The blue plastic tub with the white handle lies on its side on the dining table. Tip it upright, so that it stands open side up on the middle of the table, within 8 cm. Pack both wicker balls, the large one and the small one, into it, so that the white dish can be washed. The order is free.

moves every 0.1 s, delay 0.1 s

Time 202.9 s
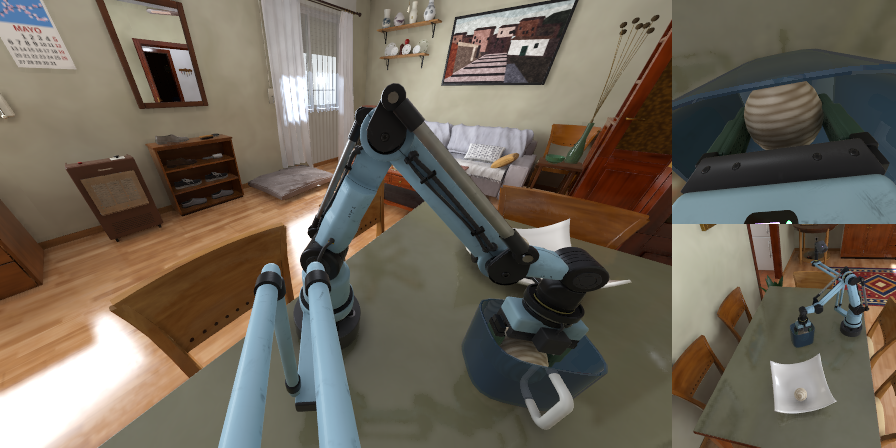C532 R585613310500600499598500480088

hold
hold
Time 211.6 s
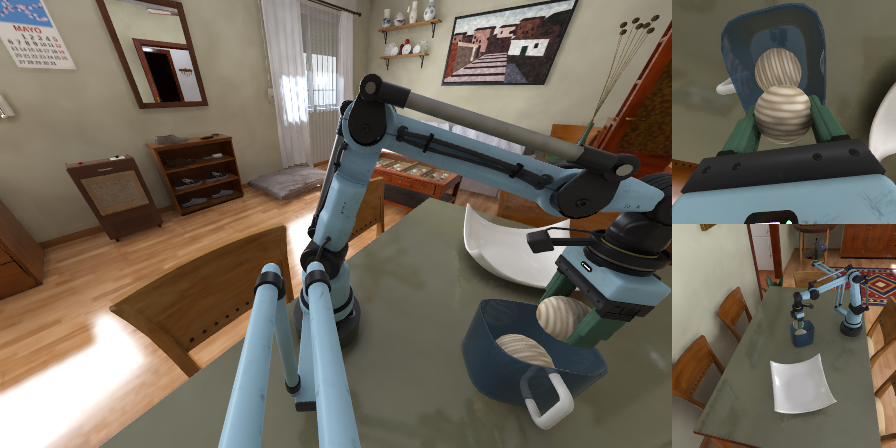C532 R594585308500600500520500598064

R504532499
R503526500
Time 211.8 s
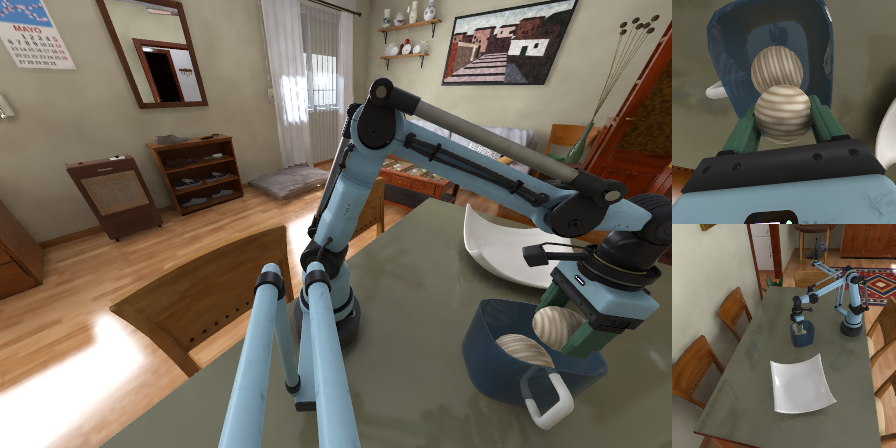C532 R595592308500600500520500598064

R502518500
R501515500
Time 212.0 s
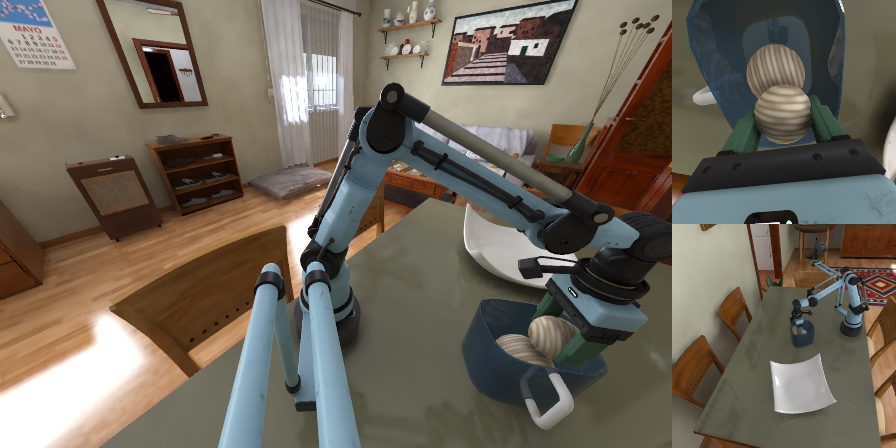C532 R595598308500600501520500598063

R500515500
R499517501500500499512
